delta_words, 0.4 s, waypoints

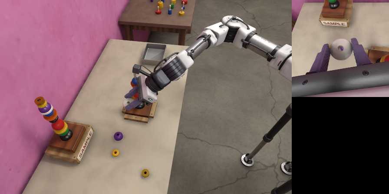R -110 625 480, -76 65 -8, -10 0 99, 44. Base. Camera 1612, -5 78 62, 100 7 0

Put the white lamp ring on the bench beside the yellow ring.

R left 12 down 135 near 94 ccw 9 close 9 B500500500
